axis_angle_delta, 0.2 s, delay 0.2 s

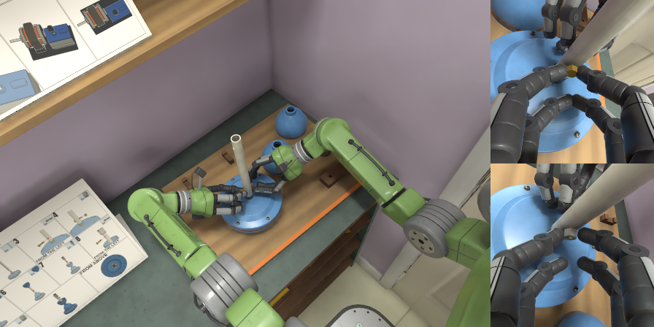R 565 -32 967, 40 71 -57, 84 -3 55, 13, tips 18 -15 147, 18 14 147, -18 13 147, -18 -13 147. L 556 34 963, -31 -82 -49, -87 4 49, 6, tips 18 10 146, 18 -12 146, -18 -4 145, -18 5 144. Base. Camera 130 231 1786, 50 -28 -82, -63 -77 -12

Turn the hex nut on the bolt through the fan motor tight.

right position: 0.0 0.0 -0.1; rotation: 0.66 0.74 -0.12 0.2; gripper: 0.0; thumb: 0.0 1.5 -0.6; index: 0.0 -2.0 -0.9; middle: 0.0 -2.0 -0.9; ring: 0.0 2.0 -0.9
left position: -0.1 -0.1 -0.1; rotation: 0.10 -0.74 -0.67 0.3; gripper: 0.0; thumb: 0.1 -2.9 -1.7; index: 0.1 4.2 -3.0; middle: 0.0 3.6 -2.7; ring: 0.0 -3.6 -2.6
base: 0.0 0.0 0.0
